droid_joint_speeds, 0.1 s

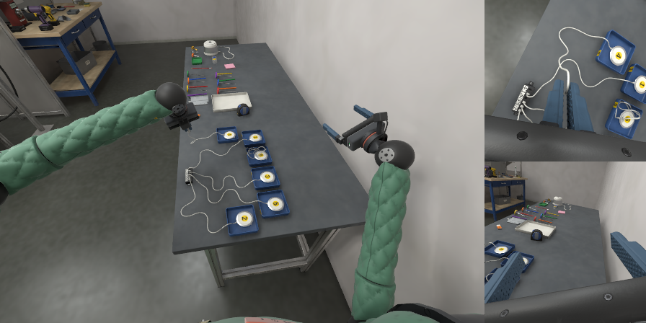R joints 3 10 22 131 49 -57 133, 694 -393 1168, 96 27 -7, 28 -88 38, 110. L joints 63 42 -69 111 -132 85 83, 809 152 1075, 46 -1 -89, 30 -94 17, 7. Torso joints 830. Camera 140 -6 1588, 67 -6 -74, -9 -100 0

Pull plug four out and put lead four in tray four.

[0.00, 0.00, 0.00, 0.01, 0.00, 0.00, 0.00, 0.00, 0.18, -0.22, 0.28, -0.08, 0.27, 0.30, 0.42, 1.00, 0.001]
